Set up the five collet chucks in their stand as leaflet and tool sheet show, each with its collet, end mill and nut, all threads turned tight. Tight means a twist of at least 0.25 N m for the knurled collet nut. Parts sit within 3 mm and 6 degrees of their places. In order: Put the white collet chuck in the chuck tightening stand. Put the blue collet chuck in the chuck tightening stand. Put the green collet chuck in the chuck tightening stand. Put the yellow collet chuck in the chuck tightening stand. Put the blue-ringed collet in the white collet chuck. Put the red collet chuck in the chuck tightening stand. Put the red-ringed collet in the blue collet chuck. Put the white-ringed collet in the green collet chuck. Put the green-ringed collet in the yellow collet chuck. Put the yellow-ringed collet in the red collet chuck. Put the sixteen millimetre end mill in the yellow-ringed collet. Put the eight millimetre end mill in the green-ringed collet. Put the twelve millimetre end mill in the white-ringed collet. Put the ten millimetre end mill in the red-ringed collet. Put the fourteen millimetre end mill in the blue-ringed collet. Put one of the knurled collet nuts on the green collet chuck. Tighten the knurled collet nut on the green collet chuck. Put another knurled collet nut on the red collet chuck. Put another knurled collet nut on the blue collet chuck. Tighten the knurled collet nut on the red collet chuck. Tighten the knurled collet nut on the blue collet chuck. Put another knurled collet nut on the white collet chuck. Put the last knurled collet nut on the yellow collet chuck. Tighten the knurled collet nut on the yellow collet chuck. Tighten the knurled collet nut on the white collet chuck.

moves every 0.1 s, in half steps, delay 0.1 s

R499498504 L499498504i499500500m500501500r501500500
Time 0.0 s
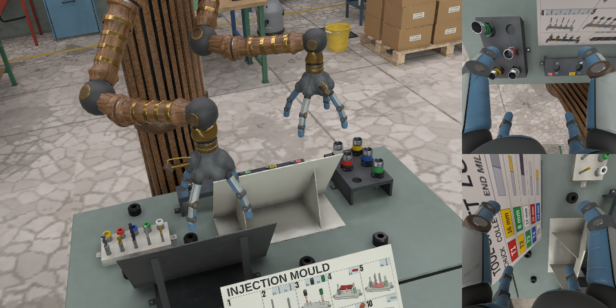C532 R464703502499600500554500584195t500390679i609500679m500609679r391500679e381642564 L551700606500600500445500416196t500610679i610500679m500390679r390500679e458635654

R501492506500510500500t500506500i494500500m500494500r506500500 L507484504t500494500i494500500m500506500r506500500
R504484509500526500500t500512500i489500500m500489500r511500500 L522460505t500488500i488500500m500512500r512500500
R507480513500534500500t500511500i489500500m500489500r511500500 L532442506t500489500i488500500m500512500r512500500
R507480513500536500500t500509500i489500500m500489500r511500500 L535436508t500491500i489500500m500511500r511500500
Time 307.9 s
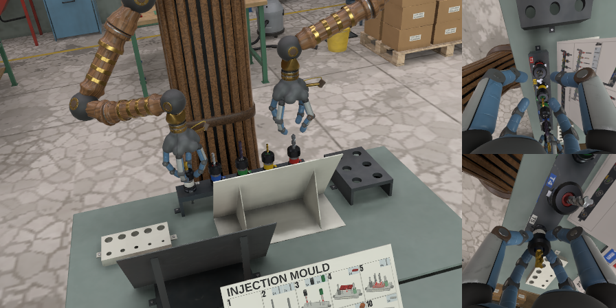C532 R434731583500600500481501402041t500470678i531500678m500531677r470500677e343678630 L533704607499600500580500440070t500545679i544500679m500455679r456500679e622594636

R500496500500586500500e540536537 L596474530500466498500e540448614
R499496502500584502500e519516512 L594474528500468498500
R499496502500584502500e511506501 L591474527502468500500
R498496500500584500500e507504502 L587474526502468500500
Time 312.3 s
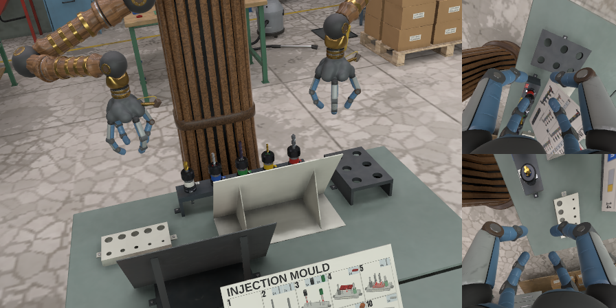C532 R395693577500600500426500433069t500455679i545500679m501544679r456500679e306631631 L570693617500600501598500481070t500545679i545500679m500455679r456500679e634574683

hold
hold
hold
hold
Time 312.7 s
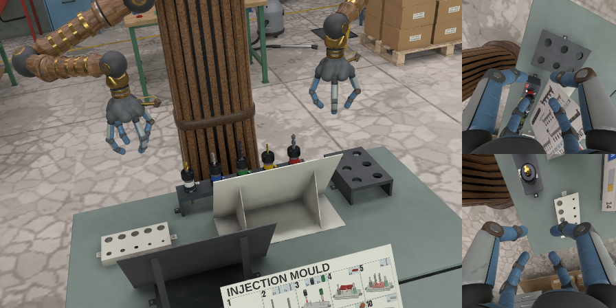C532 R395693577500600500426500433069t500455679i545500679m501544679r456500679e306631631 L570693617500600501598500481070t500545679i545500679m500455679r456500679e634574684

hold
hold
hold
hold
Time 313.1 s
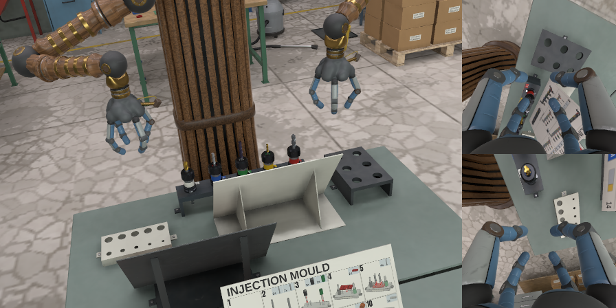C532 R395693577500600500426500433069t500455679i545500679m501544679r456500679e306631631 L570693617500600501598500481070t500545679i545500679m500455679r456500679e634574683

done
